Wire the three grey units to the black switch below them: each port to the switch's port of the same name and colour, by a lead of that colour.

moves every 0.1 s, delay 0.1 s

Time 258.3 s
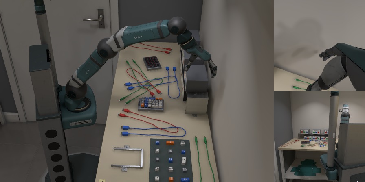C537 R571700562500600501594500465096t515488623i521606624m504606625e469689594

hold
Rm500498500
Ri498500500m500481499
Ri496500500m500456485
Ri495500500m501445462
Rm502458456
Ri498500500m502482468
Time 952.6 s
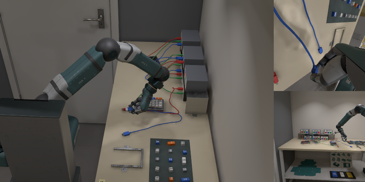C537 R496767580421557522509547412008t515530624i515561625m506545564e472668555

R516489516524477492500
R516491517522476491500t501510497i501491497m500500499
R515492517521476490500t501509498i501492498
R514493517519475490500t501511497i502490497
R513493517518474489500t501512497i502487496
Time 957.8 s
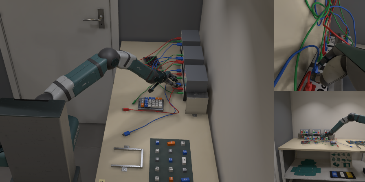C537 R561779650580560501503495600008t515530624i515560625m506545563e471690573

R503500500
R504500499t501511497i502489497
Rt500513496i502487496
R503500500500500500500t500515496i502486496
Rt500516495i502484494
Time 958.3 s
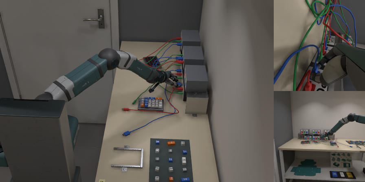C537 R562779650580560501503495600007t516531624i516560626m506545563e471691573

Rt500518494i503482493
Ri503481493
Rt501522492i504478491
R503501499t503533486i507468484
R504501499t503535484i507465481
R505501499t503535484
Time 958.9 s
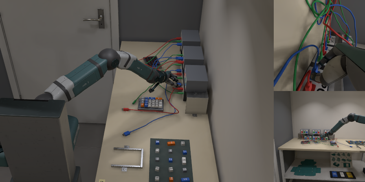C537 R562779650580560501503495600006t516531624i516560625m506545563e471691573

R505500499
R505500499
hold
R505500500501501500500
hold
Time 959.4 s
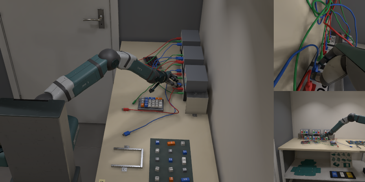C537 R562779650580560500503495600005t516532624i516560625m506545563e471692573

hold
hold
R505501499
R506501499
R507501499
R508501499
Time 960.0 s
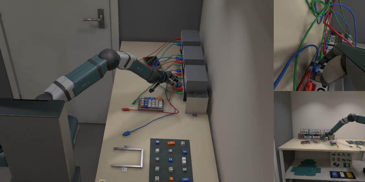C537 R563779650580560501503494600005t516532624i516560625m506545563e471692573

hold
hold
R507501499
R508501499
hold
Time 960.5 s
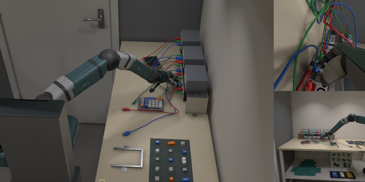C537 R563779650580560500504495600005t516532624i516560625m506545563e471692573

R509502499
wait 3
R509502498
R510502498500501500500
R511502498
R511502498
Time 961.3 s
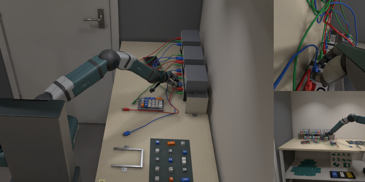C537 R563779650580560500504495600005t516532624i516560625m506545563e472693573

hold
hold
R507502498
hold
R507502498
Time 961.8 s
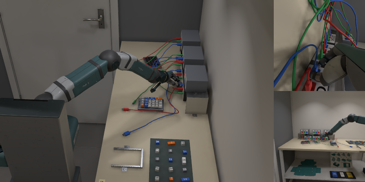C537 R564779650580560500504495600005t517532624i516560625m506545563e472693573

R505502499
R503501499
R501501500500500500500
R499500500
Rt504535484
R500500499500500499500
R499500500
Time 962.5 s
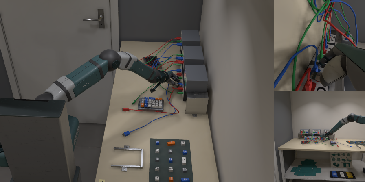C537 R564779650580560500504495600005t516532624i516560625m506545563e472692573

hold
R500500500500500500500t503527489i505472487
Rt501510497i501490497
Rt500499500i500501500
Rt500497500i500503500
R500500500t500496500i500505500
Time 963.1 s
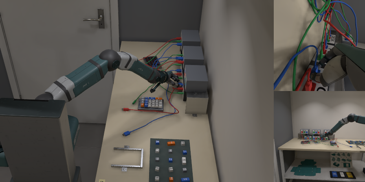C537 R564779650580560500504495600009t516530624i516562626m506545563e472692573

Rt500494500i500508500m500498503
Ri500506500m500499504
Rt500497500i500503500m500499508
R500500499m500499507
Rm500500503
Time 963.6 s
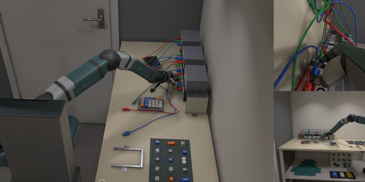C537 R564779650580560500503495600015t515526624i516569626m506543569e471693573

Rm500500502
Rt500497501m500500502
Rm500500502
Rm500500502
Rt500496501m500501502
R499500500t500495501
R495494500
R490487501500499500500
R484479501500498500500t500496500
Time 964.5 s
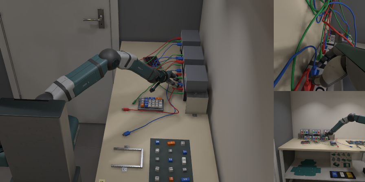C537 R562777650580560501503494600019t515523625i516569626m506544574e471689573

R480476501500498500500t500500499
R480478501500498500500t500502500
R485483501t500503500
R492490500t500502500
hold
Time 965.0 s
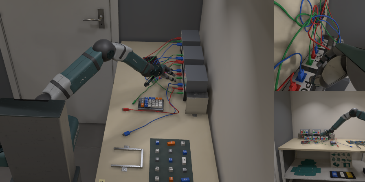C537 R554768650580560503500494600018t515524625i516569626m506544574e466679572

R500500500500500500500
hold
hold
hold
R494492497t500498500i500502500
R487486494500500502500
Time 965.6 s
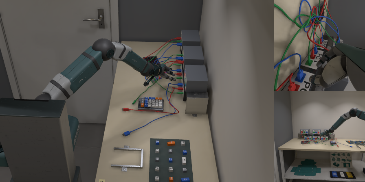C537 R554767650580560503500494600017t515525625i516569626m506544574e466678572

R482483490502504510500t500498500
R480486487504509519500
R481491486505514526500
R482496485505518530500
R483498485505521531500
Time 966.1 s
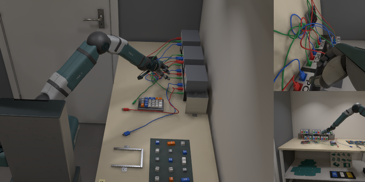C537 R544762644560580498516490598020t515522625i516571626m506544574e461665567

R484499486504523530500
R484500485503524529500
R484502485502526528500
R485502485501527527500
R485502485500528525500
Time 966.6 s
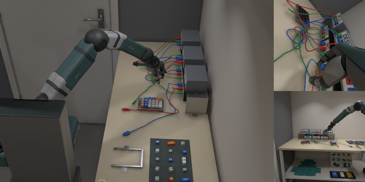C537 R534762637515598489554501584020t515522625i516571626m506544574e460663565

R484502484498529524500
R484502483497530523500
R484503482496531522500
R484504482495532520500
R483504482493533519500
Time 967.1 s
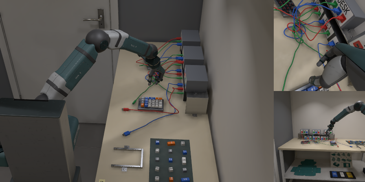C537 R524763629468594492582532547020t515522625i516571626m506544574e461663564

R483503482492532518500
R482502482490533516500
R481502482489533515500
R481502481487533514500
R481502481485532513500
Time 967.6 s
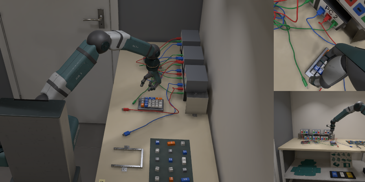C537 R514764620440580507579560490020t515522625i516571626m506544574e462664563

R480502482483532511500
R479501482482531510500
R478502482480531508500
R478503482478530507500
R478504483477529505500
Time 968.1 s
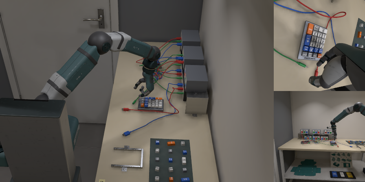C537 R503765611435572522545561435020t515522625i516571626m506544574e463666564

R477504483475528504500
R477504483473526503500
R478505484472524501500
R480508486473521500500
R483510488476517499500
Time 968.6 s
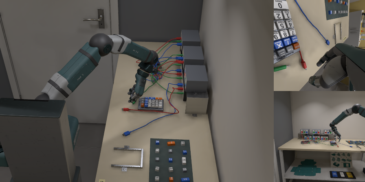C537 R491767601442579518498520402020t515522625i516571626m506544574e464671568

R488515492484510499500
R495519497493505499500
R499514499498501500500
hold
R500500500500500500500
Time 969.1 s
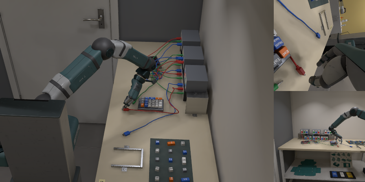C537 R487774598444583509485501401020t515522625i516571626m506544574e466677571

hold
hold
R500508500
R500516500
R500522499
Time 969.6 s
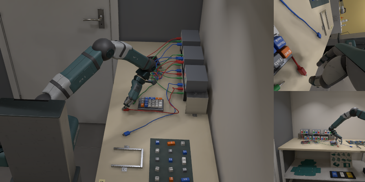C537 R487776598444583509485500401020t515522625i516571626m506544574e466678571

R501521498
R500514492500502500500
R500505487
R499500489500502500500
hold
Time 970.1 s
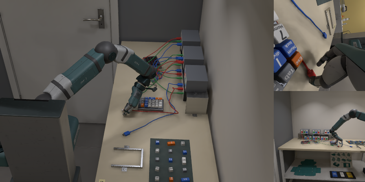C537 R488783594444582510482500402020t515522625i516571626m506544574e468681571

hold
R500501501
hold
hold
hold
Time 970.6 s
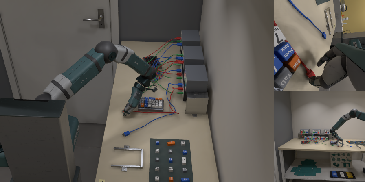C537 R488783594444583510482500402020t515522625i516571626m506544574e468681571

hold
hold
R499498497
R499496496500501500500
R500496501500500500500t501500499
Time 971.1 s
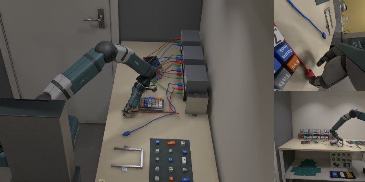C537 R487783593444582511482500402020t515522625i516571626m506544574e468680571

R501498507500499500500
R500500508t501500500
Rt500500501
hold
hold
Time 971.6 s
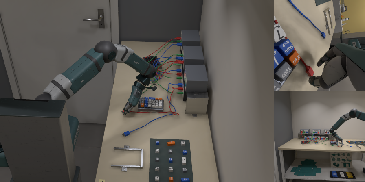C537 R487782595445583510483500402020t516522625i516571626m506544574e468681571

R503501503
R505504505
R504507504500500500500
R502509502
R500506500
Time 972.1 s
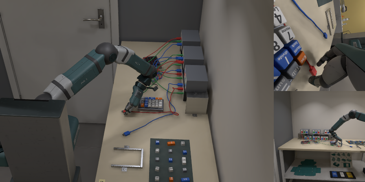C537 R489784597444583510483500401020t516522625i516571626m506544574e468683572

hold
hold
Rt500507500i499494500
Ri500494500
Ri500493500
Rt501507499i501492499
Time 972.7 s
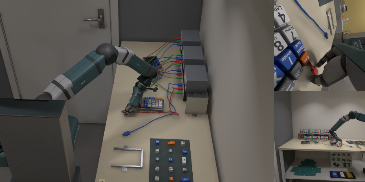C537 R489785596444583510483500402014t514527625i515568626m506544574e469684572

hold
Rt501506500i501493500
Ri501494500
Rt500504500i501494500
Rt501503499i501495498
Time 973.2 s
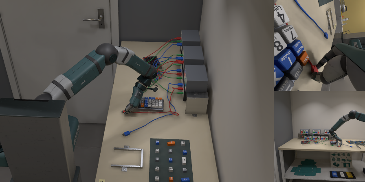C537 R489785596444583510483500402005t515533625i515562626m506544574e469684572

Rt501506498i502492497m500500497
R501502499501498503500
R501502496502495510500t500508498i501491498m500500497
R500502490502495511500m500500497
R497501482501499507500m500500497
R494499475501503501500
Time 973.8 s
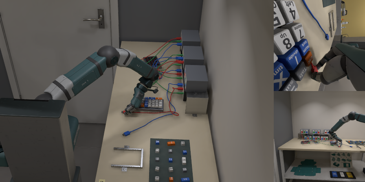C537 R489785595436576508488500401004t515533625i516560626m506544571e471687572

R493499472500505498500t502508498i501493498m500500497
R493499473499507496500t502506498i501495498m500500497
R493499475498508495500i501496499
R493499475498508494500m500499500
R493499475499508495500t500506499m500500501
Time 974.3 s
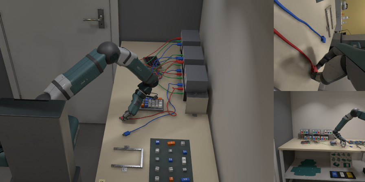C537 R486785582440579514478500402004t515533625i516560626m506544567e471677565

R495501476500504502500
R497503479503498513500
R499505486505493520500
R501505494506492522500
R501504498504494518500t501507498i500494498
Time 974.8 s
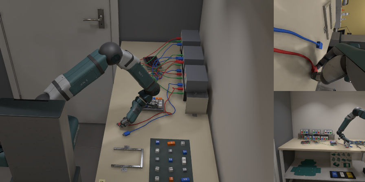C537 R483785570429568517477501403004t515533625i516560626m507544567e477680559

Rt502508498
R500501500501499503500i501493498m500500499
Rm500500498
hold
Rt502514495i502489496
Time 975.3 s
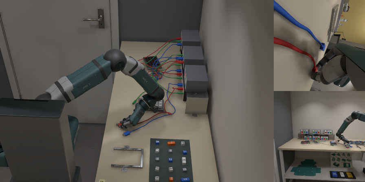C537 R483785570420558516481501402004t515533625i516559626m507544566e479684560

Rt503520493i503483494m500500499
R500497501t503521493i503482493m500501498
R502492502t503520493
R504484503t503517494i503484494m500501498
R506478503t502511497i502489497
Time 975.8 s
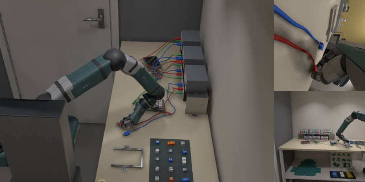C537 R484782571420558516481501402003t515534624i516559626m507545564e478682559

R506478503t502509497i501491497
R505481503
R504487502
hold
hold
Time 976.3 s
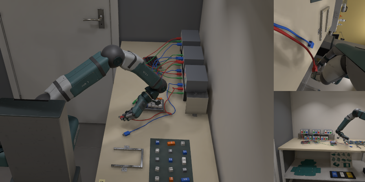C537 R486774572420558516481501402004t516534624i516560626m507546563e476678558

R500500500
hold
R501498502503499500500
R505496504508497499500
R509492507515494498500
R513488510521490497500
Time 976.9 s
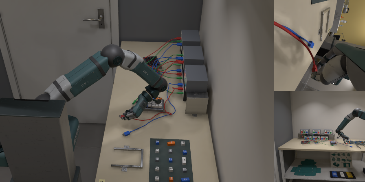C537 R487773573420558517483506402004t516534624i516560626m507546563e476677558

R516486512525487496500
R518485513526484495500
R518484514526482495500
R518485515525481494500
R517487515524479494500
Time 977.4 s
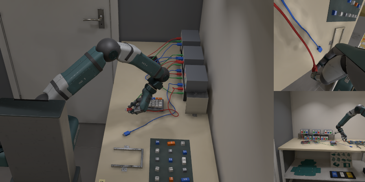C537 R495766579419555521508546412004t516534624i516560626m507546563e472668555

R516488516522478493500t500510497i502490497
R515490516521477492500
R515491516520477491500
R514492516519476491500
R513492516517475491500t501512497i502488496
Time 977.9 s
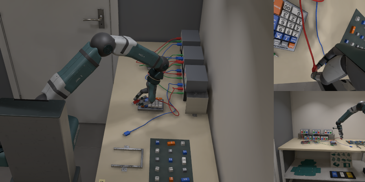C537 R504761587420559511545572446004t515534624i516560626m507546563e467661553

R512493516516474490500t501514496i502486495
R513492517515473489500t501509498i501490497
R512492516514473488500t501511497i501488497
R512492516513473488500t501509497i501490497m500500499
R511493516511473487500t501511497i502488496
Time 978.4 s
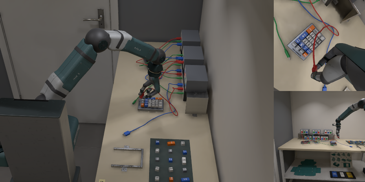C537 R511757595431572493572569495004t516534624i516560626m507545563e462656553

R511492517510473486500t501513496i502486495
R510493517509473485500t501515495i502485494
R510493517508473485500t501517494i502483494
R510494517507473484500t501518493i503482493
R511494517506473483500t502519493i504481493
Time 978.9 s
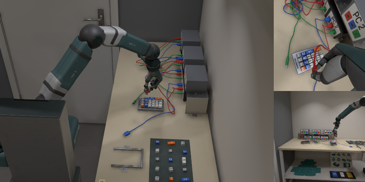C537 R517754603457588479577547543003t515534624i516560626m507546562e457651552

R511494517505474482500
R510494517504474481500
R510495518503474480500
R510495517502475480500
R510497517501476479500
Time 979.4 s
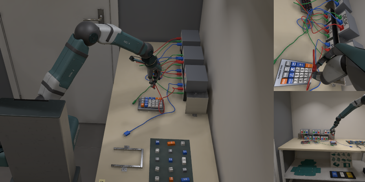C537 R525751612504597476556518581002t515535624i519560626m507545562e452648552

R510497517501477478500
R512497519500478477500
R514496521499478476500t505518494i500480492
R519497526498480475500
R524498532498481475500
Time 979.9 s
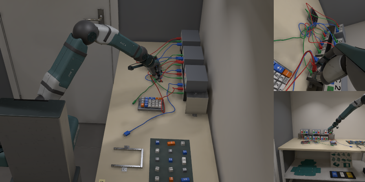C537 R533749621545588484526504596002t515535624i519560626m507545562e451648554

R530500532498485477500
R535504525498490482500
R534507516498495489500
R530509507499499495500
R520507501500501498500
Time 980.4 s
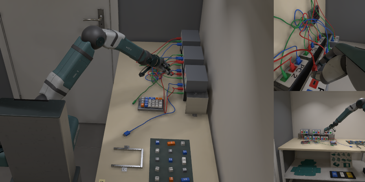C537 R549749635574567495504503600003t517535624i516560626m507545562e459659561

Rt502515495i502483494
Rt501510497i501488496
Rt501508498i501490497
hold
R502500500
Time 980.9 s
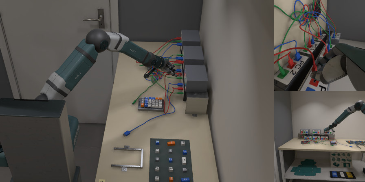C537 R554751635575565494505503600004t517534625i516560626m507545562e462662562

R505500500501501499500
R508500499
R508501499500500499500
R508500499500500498500
R508500499500500498500
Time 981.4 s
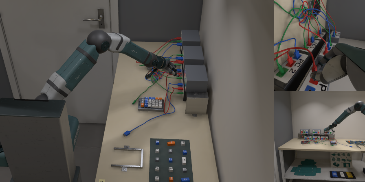C537 R557751635576565494506502600004t517534625i516560626m507545562e463663562

R507500499
Rt500509497
hold
hold
hold
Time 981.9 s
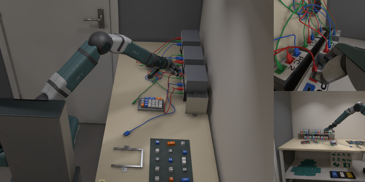C537 R560751634577563493506502600004t516534624i516560626m507545562e464665562

R501500500504502499500
R502500499507503499500
R503500499506503499500
R503500500
R503500500
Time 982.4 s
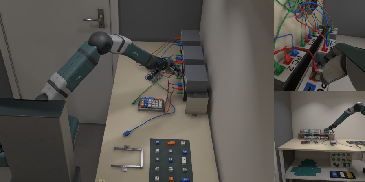C537 R561751634578563495510495599004t516534624i516560626m507545562e464665562

hold
R503500500t500510497
R504500500t500512497i502487496
Rt500514496i502486495
Rt500515495i502484494
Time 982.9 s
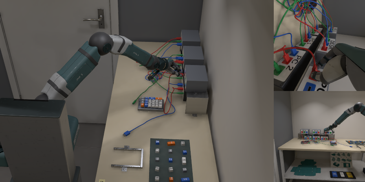C537 R561751634578563495510495599004t517534624i516560626m507545562e465665562

Rt500517494i502482493
Rt500519493i503481492
Rt501522491i504477490m500500501
R503501500t503533484i507468483
R504501499t503534484i506466482
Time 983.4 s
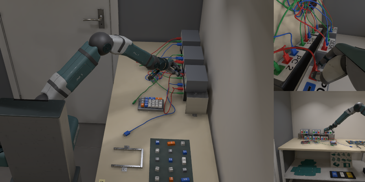C537 R561751634578563495510495599003t516535624i517559626m507545562e465666562

R504502500t503534484i503465481
hold
R504501499500500500500
hold
hold
